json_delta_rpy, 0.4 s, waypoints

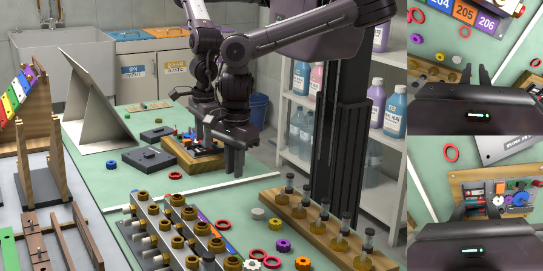R 441 73 75, 0 0 -100, 2 -100 0, 47. L 486 350 108, 0 0 -100, 32 -95 0, 18. Base. Camera 981 1291 613, -38 -85 -37, -91 40 0

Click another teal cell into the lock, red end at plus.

{"right": {"position": {"x": -0.1, "y": 0.2, "z": -10.8}, "grip": 0.34}, "left": {"position": {"x": 0.0, "y": -0.1, "z": 0.0}}}
